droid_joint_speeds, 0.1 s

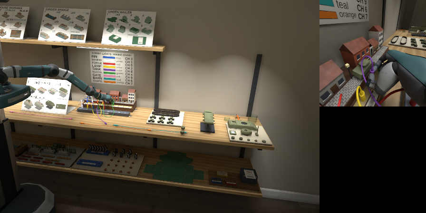R joints -51 84 48 -9 55, 551 655 70, -8 68 -73, 99 16 4, 1, tips 17 36 107, 18 58 108, 6 45 62. Torso joints 787. Base. Camera 1300 -1373 822, -12 93 -35, 99 15 4

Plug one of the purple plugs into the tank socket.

[0.00, 0.01, -0.07, 0.14, -0.22, 1.00, -0.004, -0.016, 0.011, -0.005, 0.015, 0.010, 0.000, 0.000, 0.000, 0.000, 0.000, 0.000, 0.00]
